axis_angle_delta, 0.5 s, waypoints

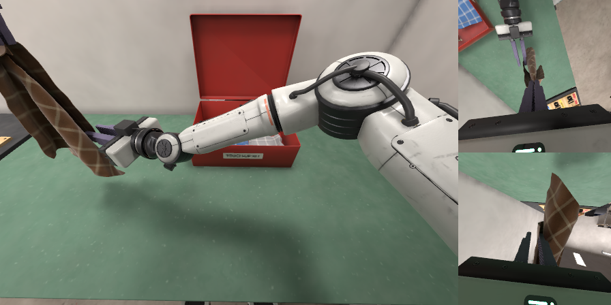R 480 347 1015, 36 92 -14, -93 37 0, 20. L 445 350 1233, -1 28 -96, -94 34 10, 3. Base. Head 0 46. Camera 151 0 1280, 70 0 -72, 0 -100 0

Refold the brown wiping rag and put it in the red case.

right position: -0.2 0.0 -1.4; gripper: 1.6
left position: 0.0 0.0 0.0; gripper: 0.5
base: 0.0 0.0 0.0
